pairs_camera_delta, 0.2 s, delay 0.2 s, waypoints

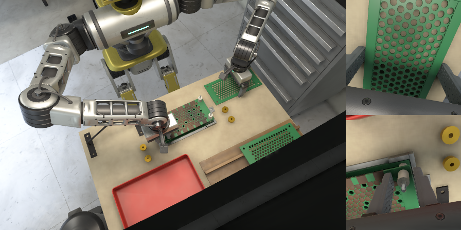R -37 83 847, 5 43 90, -90 40 -14, 30. L 254 -131 980, 5 43 90, -42 -81 41, 105. Base. Camera 850, -5 -43 -90

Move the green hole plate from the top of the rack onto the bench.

R: position x=+0 y=+0 z=-1 rotation rx=+0.0 ry=-0.2 rz=-0.2 grip=-30 | L: position x=+0 y=+0 z=+2 rotation rx=+0.1 ry=+0.0 rz=-0.3 grip=+5 | base forward=+0 left=+0 turn_left=+0.0
